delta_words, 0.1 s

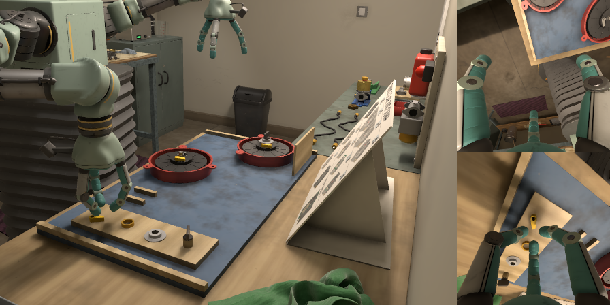R -235 391 692, 0 100 0, 45 0 89, 22, tips 0 -19 147, 16 10 147, -16 9 147. L -25 163 1257, 0 100 0, -20 0 -98, 142, tips 0 82 147, 71 -41 147, -71 -41 147. Base. Camera 452, 1 37 93, 100 -3 0

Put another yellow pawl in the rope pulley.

R right 1 down 15 open 1t500500500i501500500m500500500 B500500500
